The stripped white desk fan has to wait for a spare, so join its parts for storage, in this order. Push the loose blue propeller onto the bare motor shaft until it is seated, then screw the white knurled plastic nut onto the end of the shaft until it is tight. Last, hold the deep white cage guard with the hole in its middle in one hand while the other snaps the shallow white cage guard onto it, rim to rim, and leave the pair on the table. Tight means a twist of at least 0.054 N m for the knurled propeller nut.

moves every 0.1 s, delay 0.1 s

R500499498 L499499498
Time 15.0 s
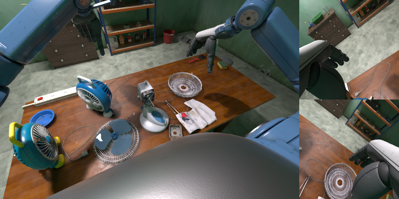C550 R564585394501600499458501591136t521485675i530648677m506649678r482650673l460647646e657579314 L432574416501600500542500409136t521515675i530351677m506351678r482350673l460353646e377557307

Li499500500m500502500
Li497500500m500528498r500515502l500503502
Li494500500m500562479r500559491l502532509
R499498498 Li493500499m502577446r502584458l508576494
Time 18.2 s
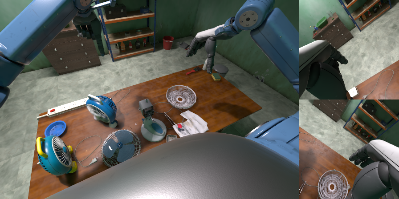C550 R564586394501600499458501591136t521485675i530648677m506649678r482650673l460647646e657580313 L432575416500600500542500409097t521516675i522357678m509438606r486443594l470444585e377557307

hold
R493501495500495500500t500501500i500499500m500499500r500499500 L501507490500505500500t500499500i500499500
R485505493500490500500t500504501i500496501m500496500r500496500l500497502 L502518481500510500500t500496501i500502500
R476509492501485500500t500507501i500493501m500493500r500493500l500495503 L503529473500514500500t500493501i500506500
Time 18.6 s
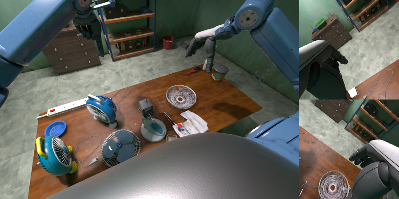C550 R562586393501600499454501589136t521485675i530647677m506649678r482649673l460647646e657579313 L433577414500600500538500407096t522515675i522356678m509438606r486443594l470444585e376558306

R470511491501482500500t500509501i500491501m500490500r500490500l500493504 L504534469500517499500t500491501i500509500
R469513491500481500500t500510500i500490500m500489500r500490500l501492504 L505537466500519499500t500490501i500510500
R469513491500481501500t500510500i500490500m500489500r500489500l501491504 L505538466500520499500t499490500i499510500e477529473
R470513491500481501500t500511500i500490500m500489500r500489500l501491504 L506538466499520499500t499489500i499510500
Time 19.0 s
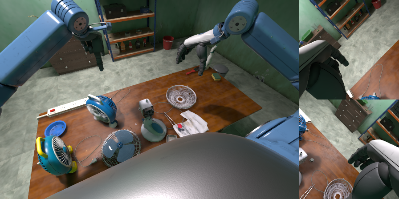C550 R551592390502600499433502574118t522497677i530635678m506636678r482637673l461638651e657575316 L435591402500600501515501401079t522504677i522368678m509438606r486443594l470444585e367570297

R471512491501481502500t500506501i500498500m500498500r500494500l500495502 L506536467499519499500t500489500i500510500
R477509493501485502500t500520501i500491501m500495500r500496500l500497501 L505528473499514499500t500489500i500511500
R484506494500490502500t500502500i500499500m500498500l500501500 L503520481499510499500t500489500i500511500
R488503495500493501500t500504500i500497500l500499500 L502515486499508499500t500490500i500511500
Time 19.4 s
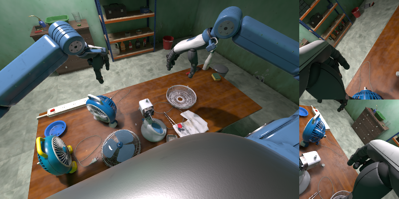C550 R540597388502600500417502555091t522514678i530625679m506628678r482628673l461631653e658562320 L438604390500600501490501400056t521488677i521383678m509438606r486443594l470444585e359581285

R490504496500494501500t500492499i500502499e499482506 L502514486499508499500t500490500i500511500
R490504496500493501500 L501514486500507499500t500490500i500511500
R485506494500491502500e488532513 L502518482500509500500t500490500i500505500
R480508493501487501500e479549520 L504524477500513500500t500490500i500504500
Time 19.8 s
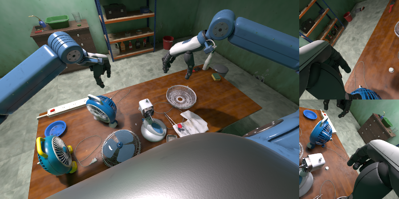C550 R536599387502600499412502547099t521507677i530627678m506628678r482628673l462625655e658557322 L438610386500600501481501402039t521477677i521395678m509438605r486443594l470444585e357584281

R476511492500485501500e474555523 L504530473499515500500t501495499i501508499m500500499r500499499l500500499
R472511492500483500500 L504533470499517499500t500501500i500501500m500499500r500499500l501500500
R470513490500481500500 L505536467499518499500t500499500i499500500m500500501
R469513490501480500500 L505537466500519499500t500493499i500506499m500500499
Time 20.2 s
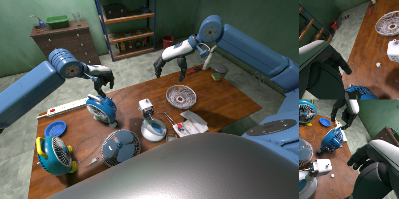C550 R524604384501600500403501523100t521506677i530627678m506628678r482628673l462625655e645579332 L441625373500600500457500410033t521472677i522398678m509438605r486443593l470444584e351591270

R469513490500480500500 L505537466500519499500t500499500i499500500m500500501e491513475
R470513491500481500500 L506537466499519499500t500499500i500499500
R470513491500481500500 L506537466499519499500t500502501m500500501
R470513491500481500500 L506538466499520499500
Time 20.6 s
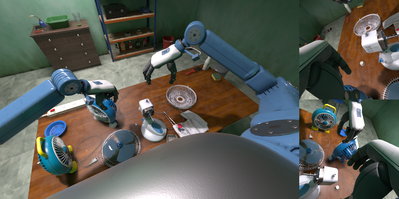C550 R514610381501600500400501498100t521506677i530627678m506628678r482628673l462625655e635589340 L444638362499600500437500423030t521469676i522398678m509438606r486442594l470444585e349595262

R469513491500481500500 L505538466500520499500
R469513491500481500500 L505538466500519499500
R471512491500482501500 L505538466499519499500
R475510492500485501500 L506537466499519499500
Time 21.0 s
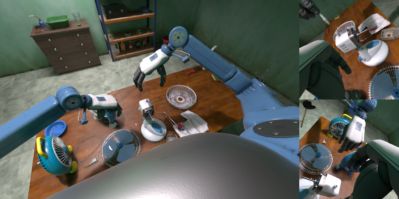C550 R501615378501600500404501471100t521506677i530627678m506628678r482628673l462625655e620598347 L446654348500600501418500443030t521469677i522398678m509438606r486442594l470444585e347600253

R482508494500489500500 L506537467499519500500
R491503496500494500500 L506537466499519500500
L505535468499518500500
L505530472499515499500e502506495
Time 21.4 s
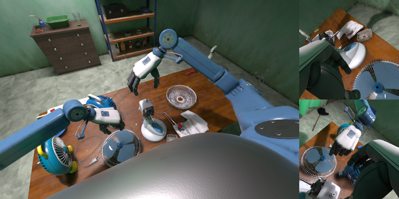C550 R495618376501600500409500458100t521506677i530627678m506628678r482628673l462625655e611602352 L449669335500600500406500467030t521469677i522398678m509438606r486442594l470444585e348604247

R500499498 L504521480500511499500
L501511489500506500500
L500503496
hold
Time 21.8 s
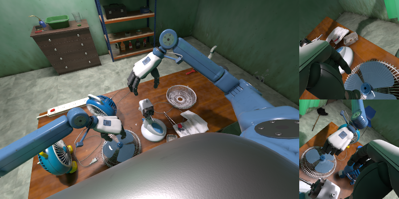C550 R495618376500600500409500458100t521506677i530627678m506628678r482628673l462625655e611602352 L450677329500600501402500480030t521469677i522398678m509438606r486442594l470444585e348606245

hold
hold
hold
R500498498 L500498498
R500498497
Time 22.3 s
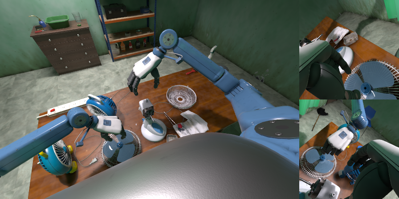C550 R495618376500600500409500458100t521506677i530627678m506628678r482628673l462625655e611602351 L450677329500600500402500480030t521469677i522398678m509438606r486442594l470444585e348606245

R500498498
L500499498
hold
Rt500501500i500499500m500499500l499503499
R500507499t500504500i500495500m500496500r500496500l499500500 L499508499
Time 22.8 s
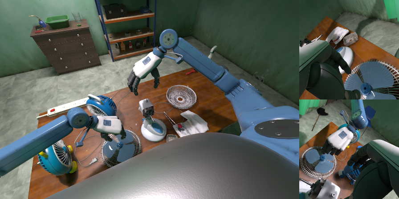C550 R495618376500600500409500458100t521506677i530627678m506628678r482628673l462625655e611602351 L450677328500600500402500480030t521469677i522398678m509438606r486442594l470444585e348606245

R500520501t500505500m500495500r500495500 L498520500
R501535502i500495500m500495500r500495500l499501499 L498531500
R501544503t500506500i500497500m500499500 L498535501500500500500
R500546503t499500500i500499500m500499500r500499500l499505498 L498534500
